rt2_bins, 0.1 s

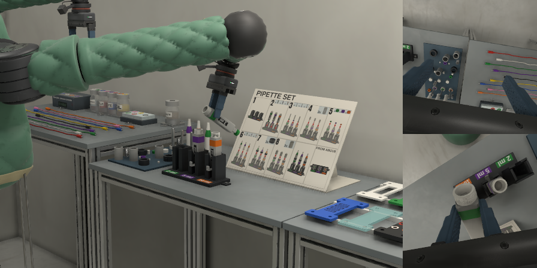R 766 -169 222, -30 6 -95, 22 98 0, 29. L 569 297 412, 0 0 -100, 0 100 0, 110. Camera -619 -1731 591, 64 74 -20, 76 -65 0

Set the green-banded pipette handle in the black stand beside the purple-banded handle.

0 128 139 130 128 140 152 255 128 128 128 128 128 128 0
